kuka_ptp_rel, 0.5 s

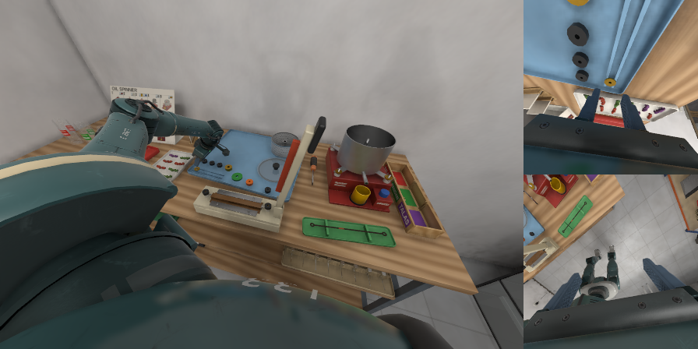R joints 157 35 -121 89 -39 105 -134, 370 -193 1387, 0 0 -100, 0 -100 0, 110. L joints 86 65 -123 58 -105 67 -67, 405 683 915, -18 50 -85, -94 -33 0, 38. Torso joints 488. Base. Head 39 43. Camera 93 53 1421, 57 47 -68, 63 -77 0

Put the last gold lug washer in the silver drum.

R: PTP_REL {A1 0.04, A2 0.06, A3 0.00, A4 0.05, A5 0.00, A6 0.00, A7 0.01}
L: PTP_REL {A1 -6.26, A2 -2.87, A3 0.55, A4 -7.88, A5 3.12, A6 -5.39, A7 -3.31}
